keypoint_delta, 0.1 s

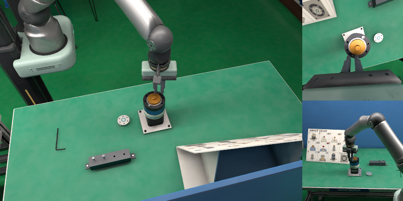R 17 682 573, 0 100 0, -100 0 0, 12. Camera 827, -1 79 61, 100 2 0

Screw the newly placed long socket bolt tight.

R501500499486500503510500501
